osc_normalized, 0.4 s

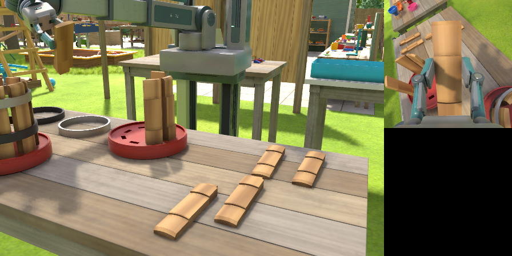R 838 -10 310, 28 85 -45, 87 -42 -26, 43. Base. Camera 1505 651 372, -86 -39 -32, -42 91 0

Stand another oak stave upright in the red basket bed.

[-0.316, 0.046, -0.261, 0.348, -0.204, 0.163, 0.30, 0.000, 0.000, 0.000]
